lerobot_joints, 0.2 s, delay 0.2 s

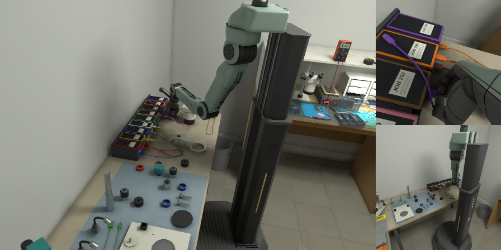R joints 63 20 74 -3 -75 62, 378 -514 772, 42 24 -88, -40 -82 -41, 0, tips 20 46 127, 25 69 130, 8 52 83, -13 49 74. Torso joints 694. Base. Camera 407 1176 1745, -9 -85 -52, -100 7 6
{"j1.pos": 62.8, "j2.pos": 19.5, "j3.pos": 73.7, "j4.pos": -3.1, "j5.pos": -74.8, "j6.pos": 61.6, "grip.pos": 0, "thumb_x.pos": 20.3, "thumb_y.pos": 45.6, "thumb_z.pos": 126.8, "index_x.pos": 24.7, "index_y.pos": 68.5, "index_z.pos": 130.3, "middle_x.pos": 8.5, "middle_y.pos": 51.9, "middle_z.pos": 82.8, "ring_x.pos": -13.2, "ring_y.pos": 48.9, "ring_z.pos": 73.8, "t1.pos": 693.5, "forward.pos": 0.0, "left.pos": 0.0, "turn_left.pos": 0.0}

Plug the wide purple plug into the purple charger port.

{"j1.pos": 58.6, "j2.pos": 14.5, "j3.pos": 80.0, "j4.pos": -14.4, "j5.pos": -68.8, "j6.pos": 65.8, "grip.pos": 7, "thumb_x.pos": 23.1, "thumb_y.pos": 35.5, "thumb_z.pos": 128.9, "index_x.pos": 23.7, "index_y.pos": 74.5, "index_z.pos": 130.4, "middle_x.pos": 7.5, "middle_y.pos": 52.1, "middle_z.pos": 89.7, "ring_x.pos": -13.2, "ring_y.pos": 48.7, "ring_z.pos": 79.5, "t1.pos": 693.5, "forward.pos": -0.1, "left.pos": 0.0, "turn_left.pos": 0.0}
